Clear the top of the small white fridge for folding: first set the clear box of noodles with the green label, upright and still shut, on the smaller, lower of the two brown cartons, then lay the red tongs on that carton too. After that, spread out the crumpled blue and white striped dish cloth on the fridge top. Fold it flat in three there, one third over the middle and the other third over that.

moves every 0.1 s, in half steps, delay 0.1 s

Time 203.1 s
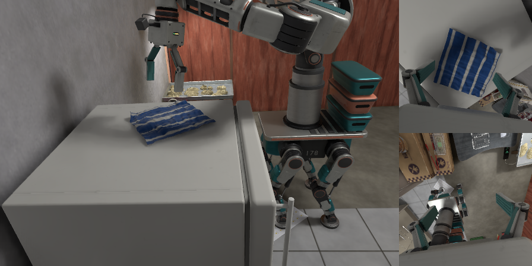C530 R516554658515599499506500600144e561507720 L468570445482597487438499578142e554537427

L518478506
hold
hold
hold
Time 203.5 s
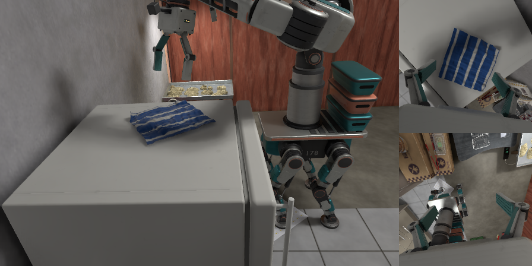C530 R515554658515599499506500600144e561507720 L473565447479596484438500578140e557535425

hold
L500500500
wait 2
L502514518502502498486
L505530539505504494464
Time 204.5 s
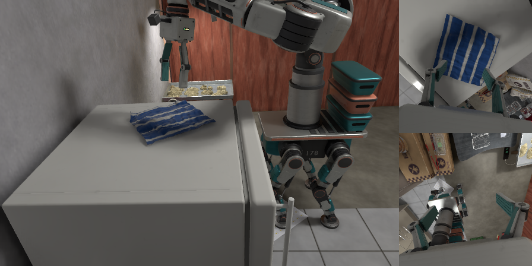C530 R515554658515599499506500600144e561507720 L474573457485598488441500581091e555536427

L508570589511510485500
L508568589511510485473
L508568589511510485500
L508566585509510487482
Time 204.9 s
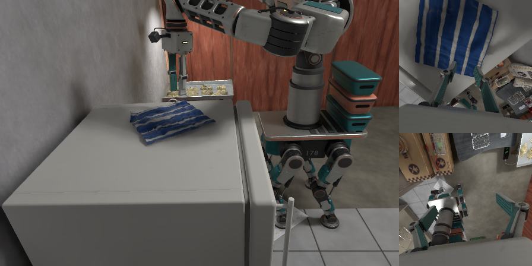C530 R515554658515599499506500600144e561507720 L475583470492599494445500584048e549540430

L506554569509508489500
L506542549507506491500
L501532528
L502532518
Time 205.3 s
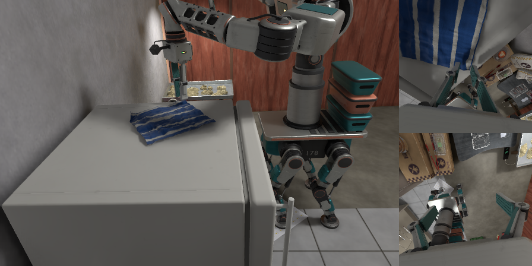C530 R515554658515599499506500600144e561507720 L476593482499600499449500586030e544543434

L501532510
L500530504
L500522500
hold
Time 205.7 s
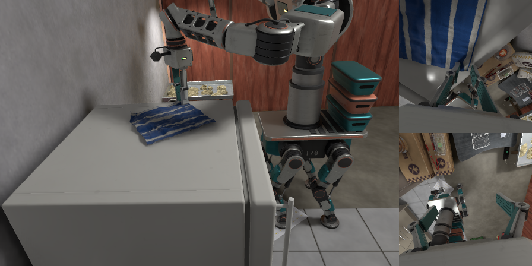C530 R515554658515599499506500600144e561507720 L476598484500600500450500586030e543546435

hold
L500504500500500500490
hold
hold
L500504500
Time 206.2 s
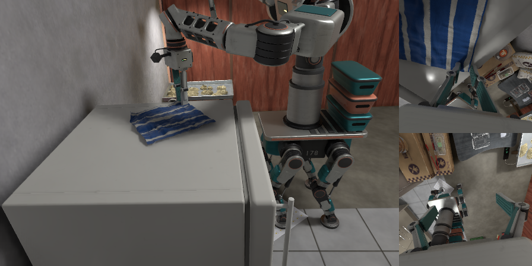C530 R516554658515599499506500600144e561507720 L476599484500600500450500586027e543546435

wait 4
L500504500500500500490
hold
L500506500500500500490
L500506500502500500494
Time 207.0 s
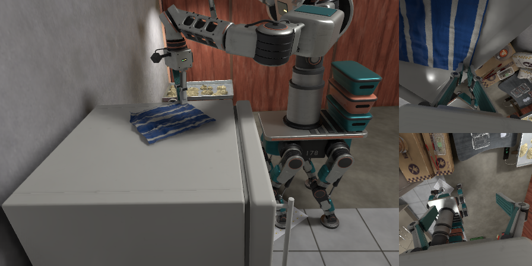C530 R515554658515599499506500600144e561507720 L476599484500600500450500586010e543547435

L500506500502500500495
hold
L500504498500500500500
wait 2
L502496496508500505500
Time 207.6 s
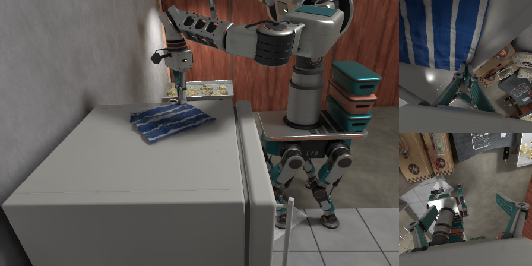C530 R516554658515599499506500600144e561507720 L476599484500600500450500586003e543547435

L505488490515500509500
L507476485527500516500
L510464481534500519500
L512458481540500522500
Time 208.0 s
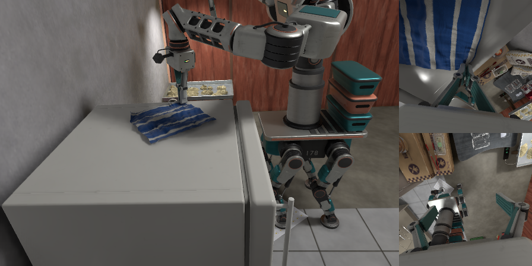C530 R515554658515599499506500600144e561507720 L477597483494599510450489586003e548547431

L512458477542500524500
L514458473544500524500
L519458470544500526500
L521458462544500524500
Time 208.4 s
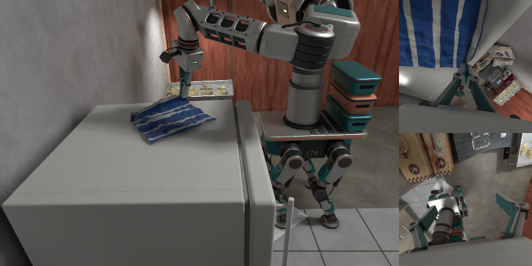C530 R515554658515599499506500600144e561507720 L479590479482593533453462580003e563547423

L526464456542500524500
L529474448538500521500
L531488443532500521500
L534508435527500516500
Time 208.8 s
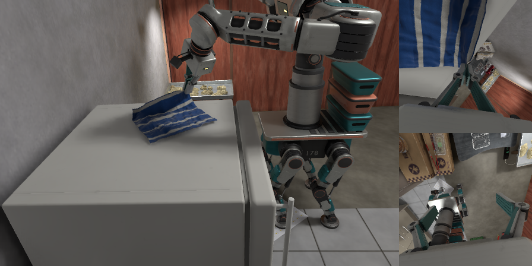C530 R515554658515599499506500600144e561507720 L483585472470579553460439569003e582542416

L536530433519500512500
L532548439511500507500
L526560452
L517562469
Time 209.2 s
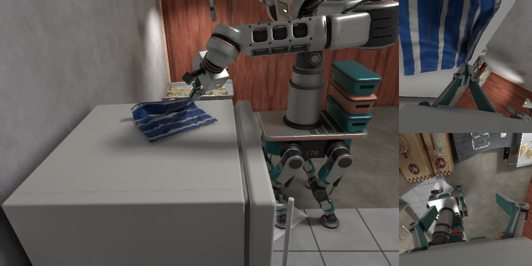C530 R515554658515599499506500600144e561507720 L489589461465571561464430562003e595536414

L510556483500500500509
L505538492
L502520498500500500500
hold
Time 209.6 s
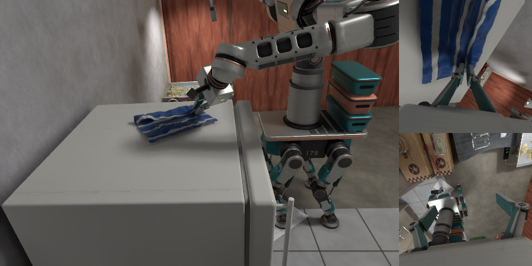C530 R515554658515599499506500600144e561507720 L491598458464571561465429561011e597535414

L502500498500500500515
L505480492
L507460485498500498511
L491442485492502497500
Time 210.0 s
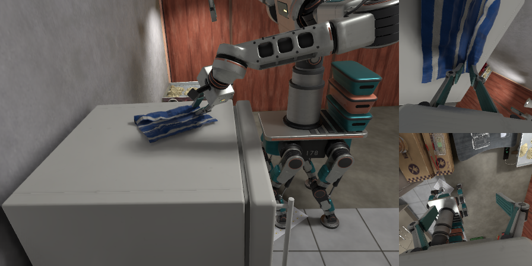C530 R515554658515599499506500600144e561507720 L491597457464570561465429561029e597535414

L473440490484506495508
L444456501475510492500
L419474509467512487509
L402482513461512486500e347568531
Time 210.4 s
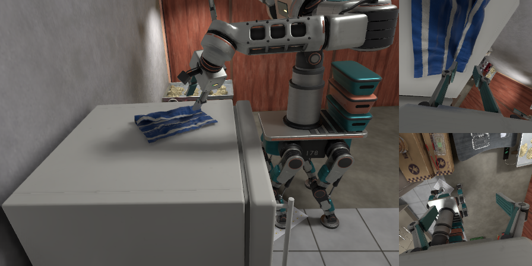C530 R516554658515599499506500600144e561507720 L486588456469577556465436569048e593537415

L396484515457512486509e331554547
L392482514455514486500e330532563
L392484516453514486509
L392484516453514486500
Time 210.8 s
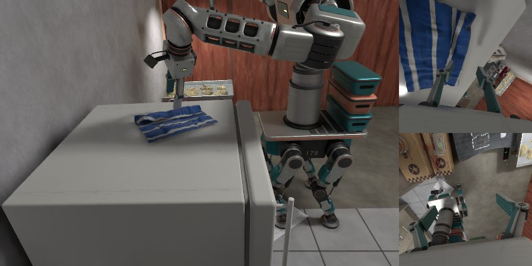C530 R516554658515599499506500600144e561507720 L470585458480590539466457584066e567547421

L392484516453514486509
R500500500 L394482517455514486500
L396482517455514486505
L410484514461512488500
